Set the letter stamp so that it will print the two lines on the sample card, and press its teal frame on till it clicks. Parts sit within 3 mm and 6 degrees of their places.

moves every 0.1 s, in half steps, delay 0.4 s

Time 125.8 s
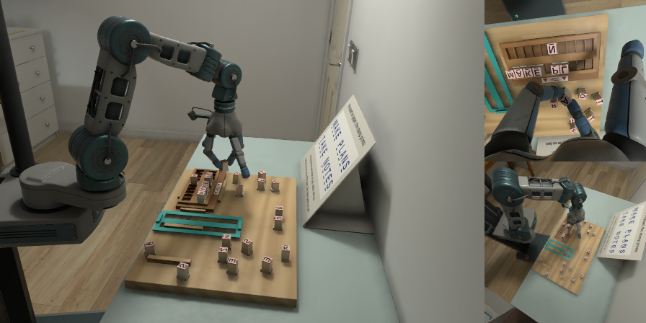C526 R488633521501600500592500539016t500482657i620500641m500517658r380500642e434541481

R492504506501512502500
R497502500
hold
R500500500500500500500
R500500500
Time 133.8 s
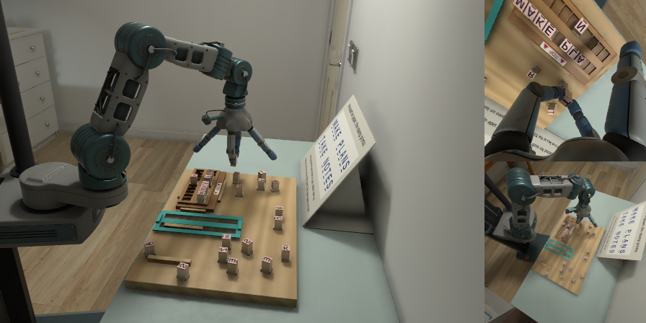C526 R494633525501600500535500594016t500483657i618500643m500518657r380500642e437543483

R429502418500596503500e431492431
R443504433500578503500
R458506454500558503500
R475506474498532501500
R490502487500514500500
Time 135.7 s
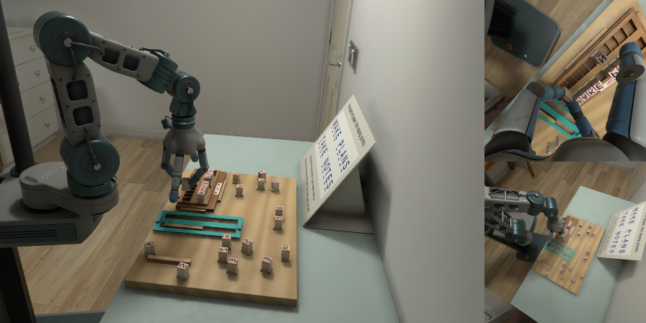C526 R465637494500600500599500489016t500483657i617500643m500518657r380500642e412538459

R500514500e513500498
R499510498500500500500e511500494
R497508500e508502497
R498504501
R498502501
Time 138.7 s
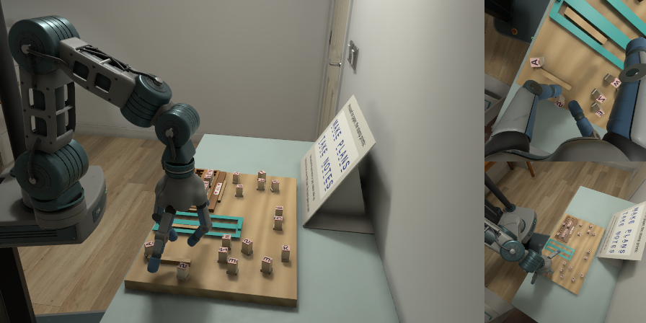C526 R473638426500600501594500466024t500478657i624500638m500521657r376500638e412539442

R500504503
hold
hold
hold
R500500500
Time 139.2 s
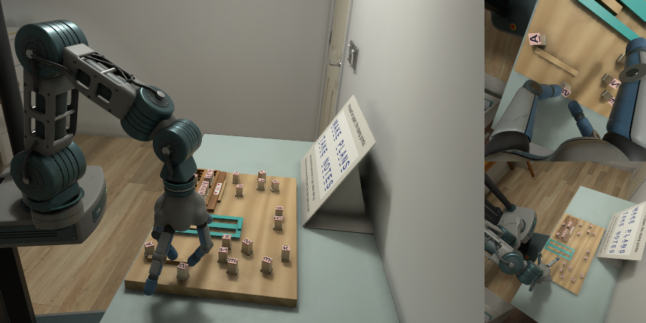C526 R474641420500600500593500464024t500478657i624500638m500521657r376500638e414540440

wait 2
R500512500
R500524500
R498528501e512506489
R500526500
R499520498500500500500
R500512500t500505500m500496500
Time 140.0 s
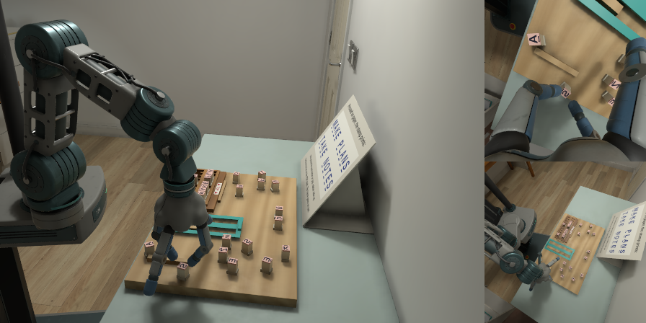C526 R474643420500600500593500464024t500478657i624500638m500521657r376500638e416540439

hold
Rt500505500m500496500
Rt500505500m500495500
Rt500502499m500498499
Ri499500501r503500503
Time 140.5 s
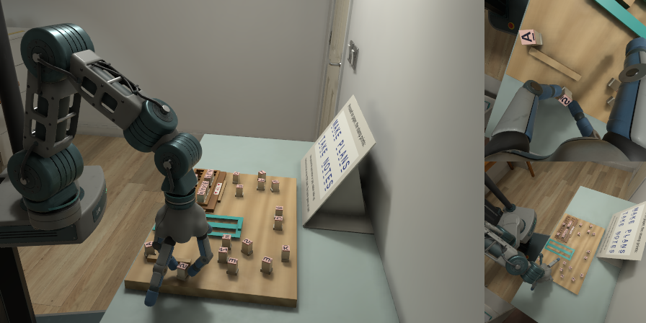C526 R474648420500600500593500464020t500480658i624500638m500520657r376500638e418541438

R500498500i498500502m500498498r504500504
R500486500t500501499r505500504
R500468500i497500502r502500502
R501450504i497500503
R501440512500498500500r501500501
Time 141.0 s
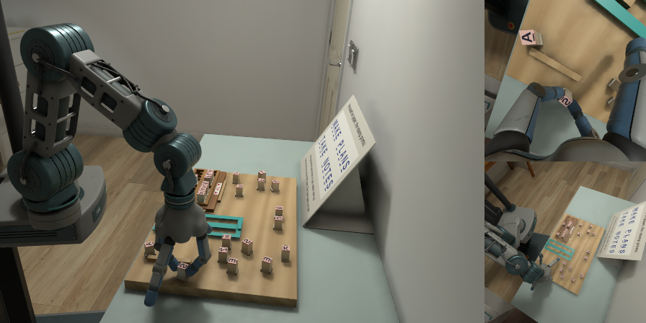C526 R473648420500600500593500464016t500483657i623500638m500519658r377500639e417541438

R502446533r501500500
R504460559500496500500i498500502r499500499
R508478594500494500500r500500499
R508494618501492502500r501500501
R509500633501492502500i501500499
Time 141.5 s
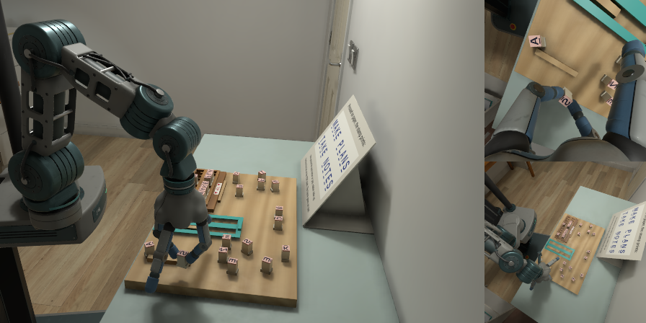C526 R473637422501600500594499465016t500483657i620500642m500518657r381500642e411539441

R509500636501492502500
R507500637500490500500
R508500638500490500500e527502530
R508500638501492502500
R510500637503492500500
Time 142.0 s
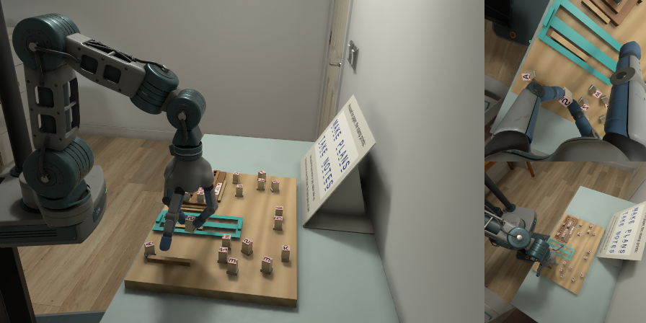C526 R476633450500600500596500470016t500483657i619500643m500518657r382500643e410538450

R510500637503490500500
R508500638502490499500
R508500638502490499500
R507500637500492500500
R509502633500492500500
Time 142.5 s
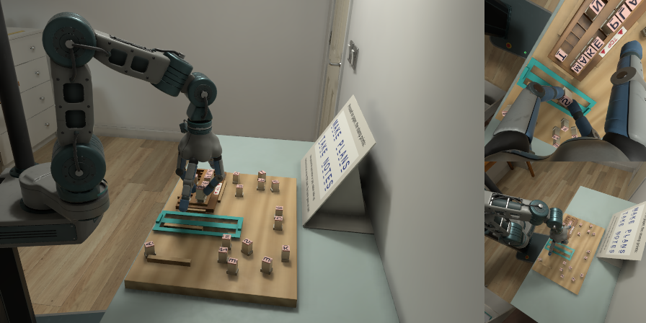C526 R478633486500600499598500478016t500483657i619500642m500518657r382500643e419539461

R508504624502492499500
R505504601503492500500
R505504574
R504504542502498499500
R502502516
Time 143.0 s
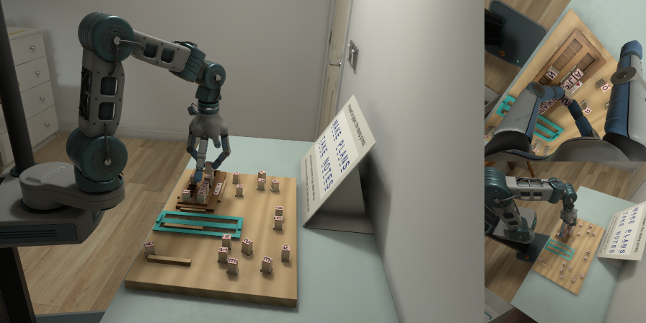C526 R480634522500600499599500486016t500483657i619500642m500518657r382500643e431541481

R500502503
hold
R500500500
hold
hold
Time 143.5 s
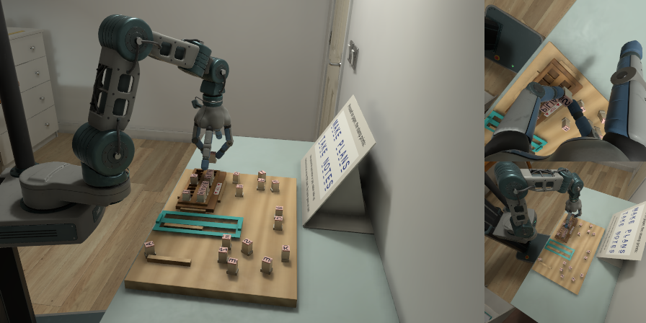C526 R481634536500600500599500488016t500483657i619500642m500518657r382500643e435542489

hold
hold
R502508499
R502516499
R502524499
R500528500
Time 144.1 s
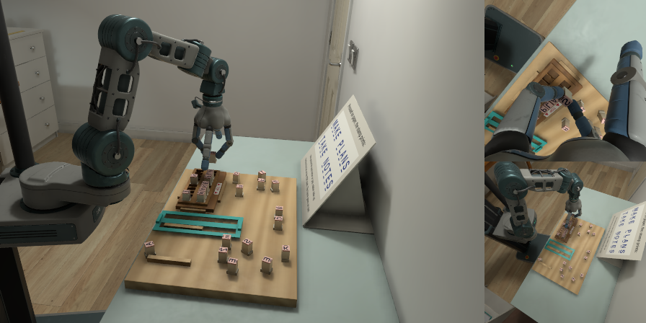C526 R481635536500600500599500489016t500483657i619500642m500518657r382500643e435542489

R500528500
R499526498
R500520500
R500514500
R500510500
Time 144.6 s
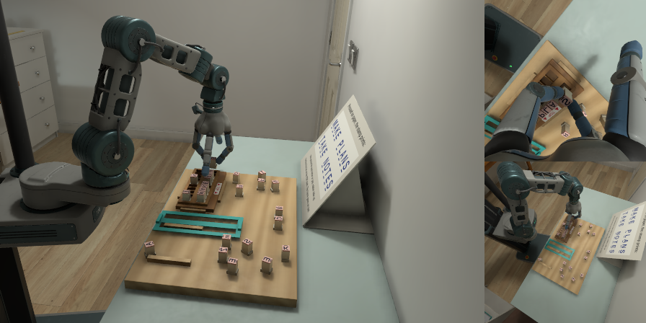C526 R481641536500600500599500489016t500483657i619500642m500518657r382500643e436543490

R500508500
R500506500
R500502500
hold
hold
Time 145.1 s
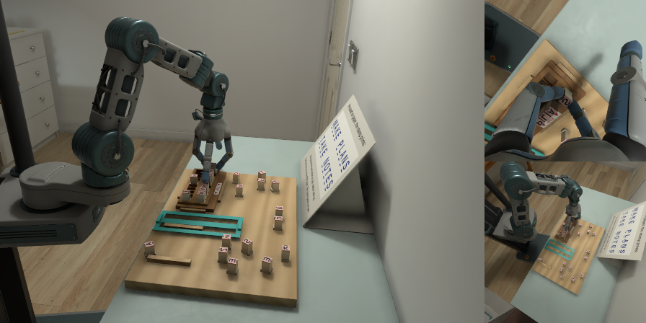C526 R481645536500600500599500489016t500483657i619500642m500518657r382500643e438544491

Rt500501500m500499500
Rt500501500m500501500
Rt500498500m500502500
hold
hold
hold
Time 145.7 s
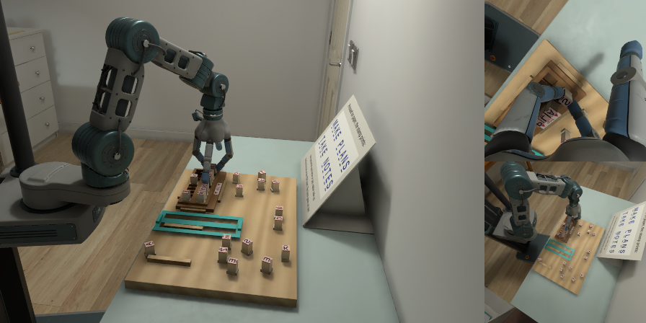C526 R481645536500600500599500489017t500483657i619500642m500519657r382500643e438544492

R500496500
R500488500
R499478498t500498500m500501500r499500499
R499470498i502500498r497500497
R496468488500508500500t500498500i504500497m500501500r496500496
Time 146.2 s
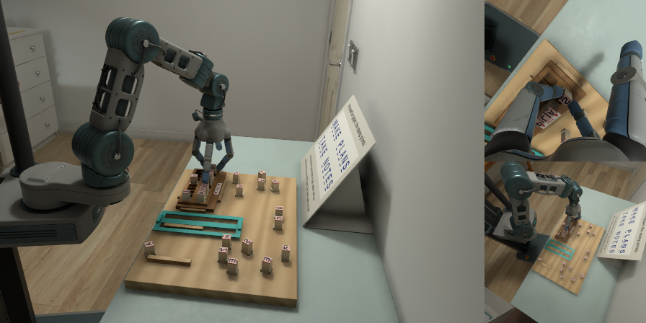C526 R481645536500600500599500489020t500481657i619500642m500520657r382500643e438544492

R491472472500522500500m500501500r496500496
R484482442500544500500t500499500i503500497r497500497
R474492412500564500500e463488430
R468498389500580500500
R465500376501590502500
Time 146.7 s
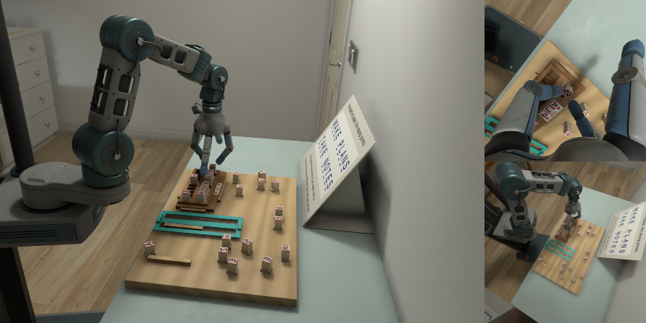C526 R480638533501600500598499481023t500479657i622500640m500521657r378500640e434542487

R464500375501594502500
R463500373498594501500
R462500371498594501500
R462500371500594503500
R462500371500596503500e433502440
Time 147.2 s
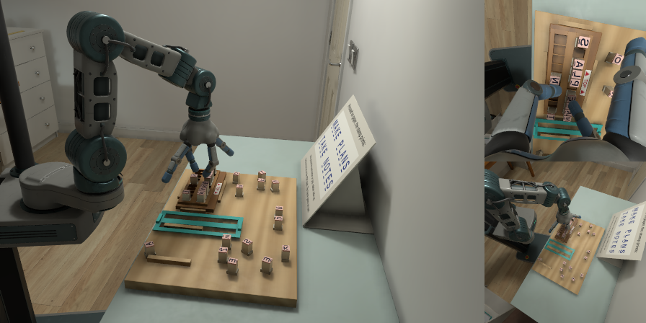C526 R472637505501600501561500420025t500478657i624500638m500522657r377500638e420538467

R463500370498596501500e441500434
R463500370498594501500e443498443
R463498373500594500500e443498457
R464502382500590500500e451498474
R467506392498580501500
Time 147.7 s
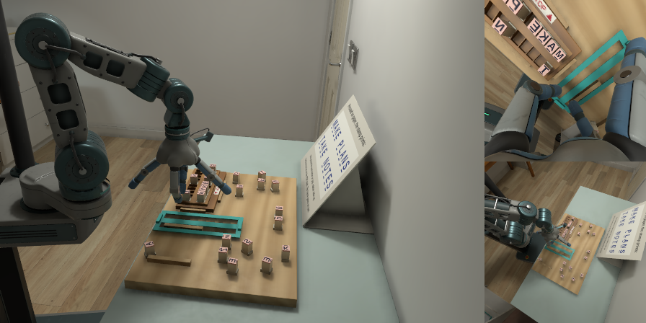C526 R462637471500600500477500403025t500478657i624500638m500522657r377500638e401539449

R477512415498562501500
R485518444498540501500
R490520470498522501500
R496516488
R500508497499502498500
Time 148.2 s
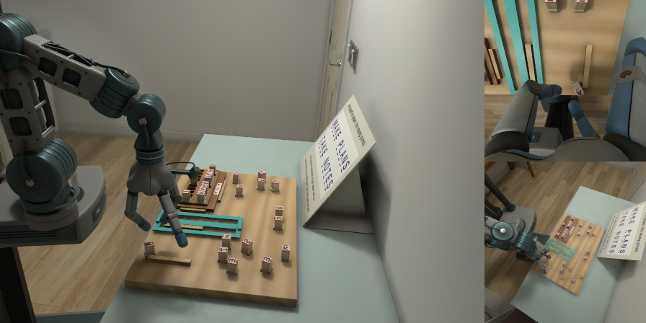C526 R453638441500600501416500445025t500478657i624500638m500522657r377500638e390538443

R501504502
hold
hold
hold
hold
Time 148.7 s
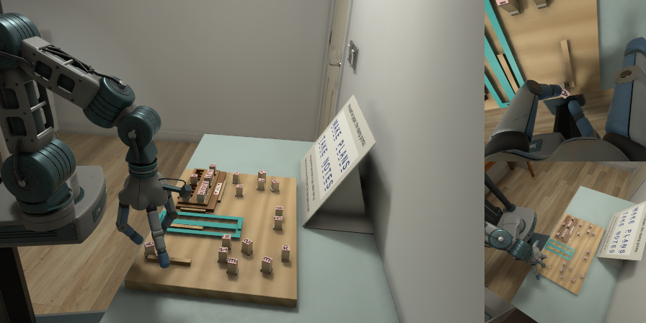C526 R452642437500600500411500454025t500478657i624500638m500522657r377500638e391538443

R498510501e506500491
R498522501e513500490
R497528500e518500491
R501528502e518502491
R500520500
R500510500t500505500m500496500r499500500
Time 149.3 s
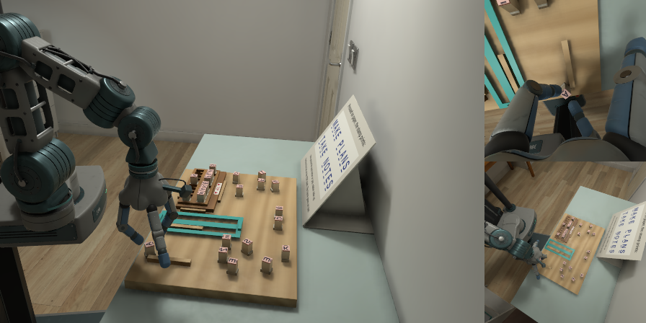C526 R452643438500600500411500454025t500478657i624500638m500522657r377500638e392538442

R500504500
Rt500505500m500496500
Rt500505500m500495500
Rt500501499m500498499
Rt500501499i499500501r502500502
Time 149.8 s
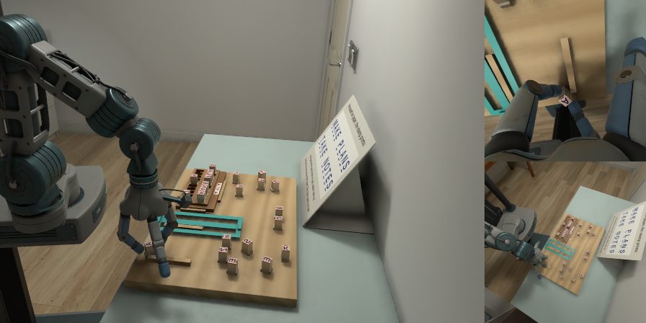C526 R452648438500600500411500454021t500480657i624500638m500520657r376500638e395538441

R500498500i498500502m500498498r503500502
R500486500r503500503
R500468500i498500502r503500502
R501450502500496500500r504500503
R502442506500492500500
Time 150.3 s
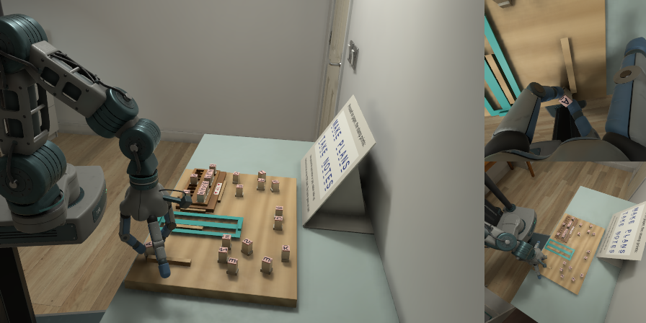C526 R452648438500600500411500454017t500483657i623500639m500518657r377500639e395538441

R506446521500476500500
R509460538501456502500
R515478556500434503500
R517494570498416501500
R518500578500406500500
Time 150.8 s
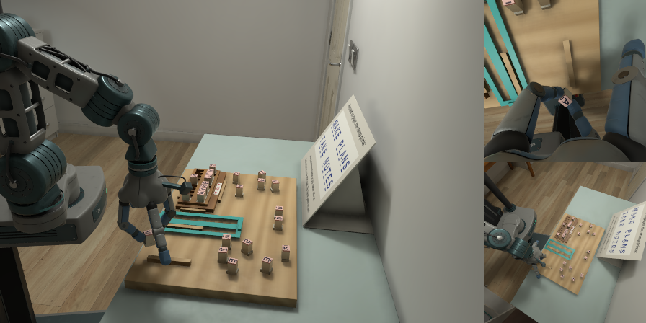C526 R452637439501600500413501450016t500483657i621500641m500518657r382500643e387538441

R518500581501402502500
R521500582501402502500
R521502582500402500500
R519500583502402499500
R519500583502400499500
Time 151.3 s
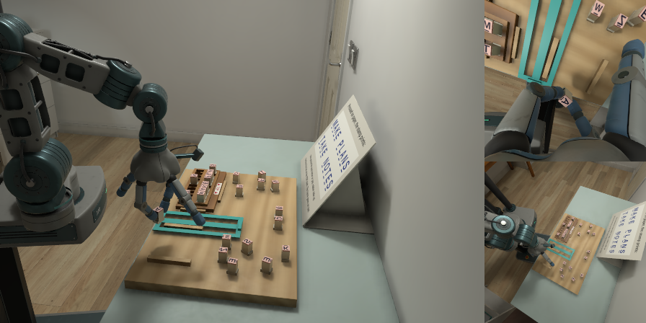C526 R456633455500600500467500406016t500483657i621500641m500518657r382500643e393538442

R519500583500400500500
R518500581500402500500
R520500580501406502500
R518502574501410502500
R514504559502426499500
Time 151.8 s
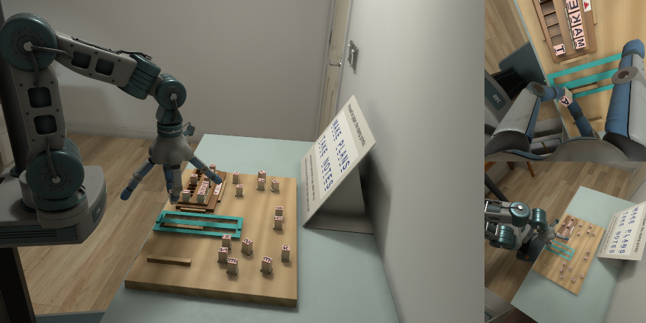C526 R462633477500600500555500416016t500483657i621500641m500518657r382500643e404538448

R509506543502446499500
R506504525502470499500
R504504512500488500500
hold
hold
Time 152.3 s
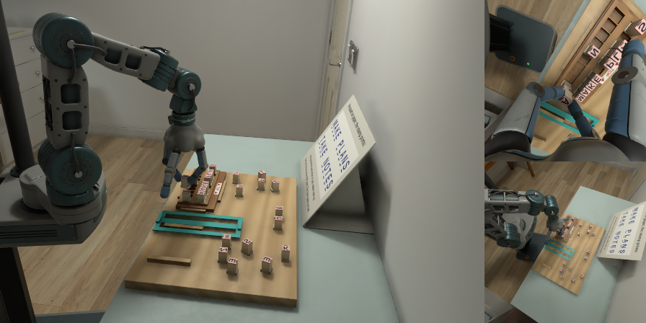C526 R466634496500600500598500480016t500483657i621500641m500518657r382500643e415539457

hold
hold
hold
hold
hold
R498506501
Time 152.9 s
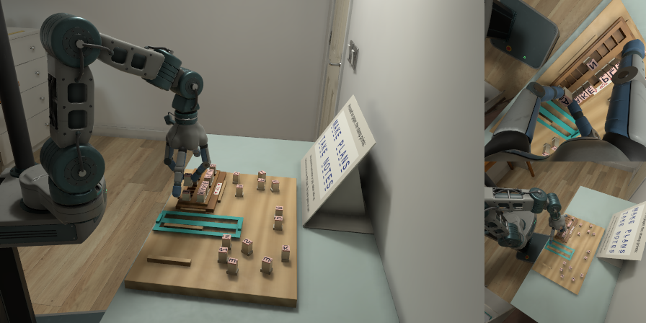C526 R466635498500600500599500489016t500483657i621500641m500518657r382500643e416539458

R497514500
R497524500
R498530501
R500530500
R500526500
R500518500
R500514500
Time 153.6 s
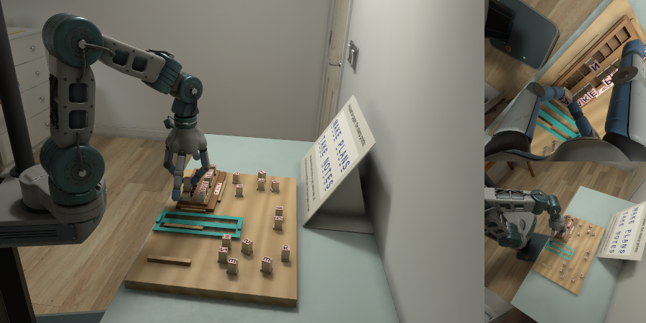C526 R466639498500600500599500489016t500483657i621500641m500518657r382500643e417539459

R498510501
R497508500
R497506500
R500502500
Rm500499500
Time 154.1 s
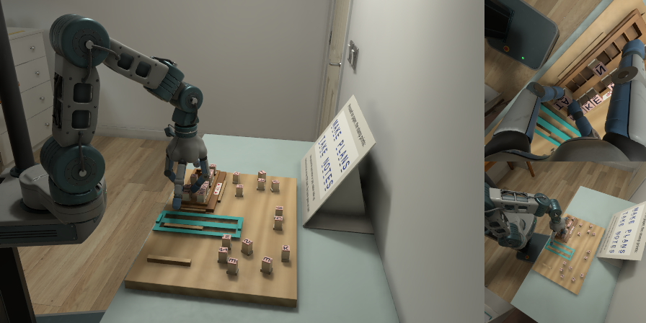C526 R466644498500600500599500489016t500483657i621500641m500518657r382500643e419540461

hold
hold
hold
hold
Rm500499500
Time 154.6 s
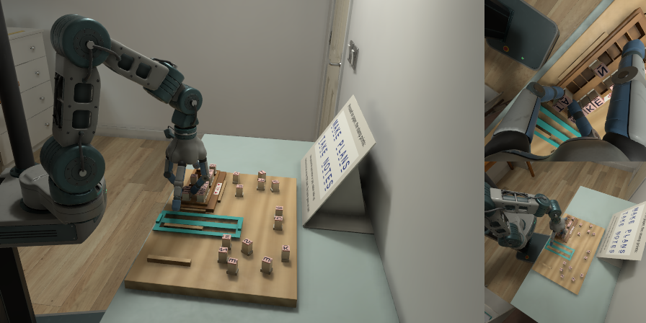C526 R466645498500600500599500489017t500483657i621500641m500519657r382500643e419540461

Rt500499500m500501500
Rt500498500m500502500
hold
hold
hold
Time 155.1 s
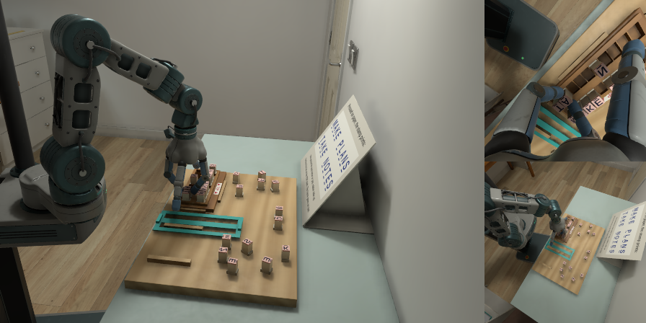C526 R466645498500600500599500489017t500483657i621500641m500519658r382500643e419540461

R500494500
R500486500t500498500m500503500
R500474500m500502500
R502466499500502500500t500498500i501500499m500501500r498500499
R513470488500510500500i502500498r496500497
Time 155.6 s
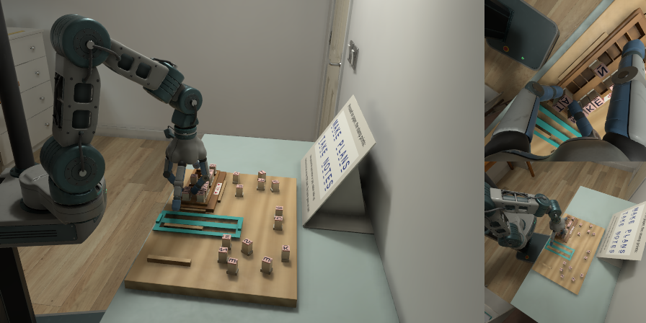C526 R466645498500600500599500489021t500481657i621500641m500521657r382500643e419540461

R530476473500518500500t500499500r496500496
R551486452500534500500i502500498r496500497e512508489
R573494433500548500500
R586500418500558500500
R596502414500562500500
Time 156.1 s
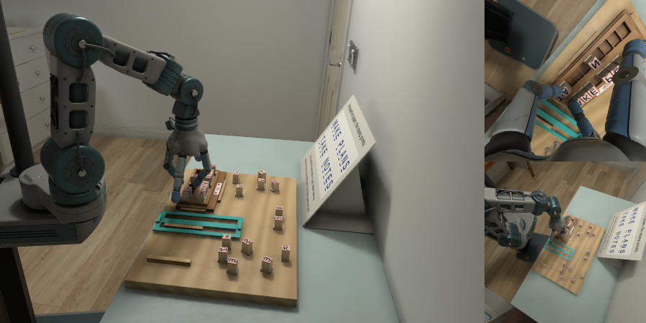C526 R469637496500600500598500482025t500479657i622500640m500522657r379500641e417539458

R598502410499564498500
R598500407499564498500
R598500410499564498500
R599500412499564498500
R599500409499564498500
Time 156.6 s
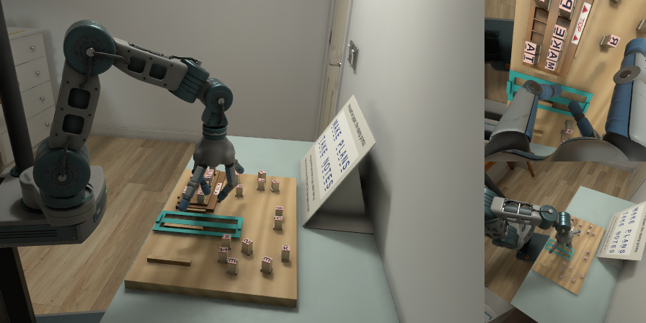C526 R491637475499600500577501436025t500478657i624500639m500522657r376500638e428543456

R598500410499564498500e576546476
R591504418499560498500e572550476
R581510428498552497500e567550483
R560516450498538497500
R539518469499524498500
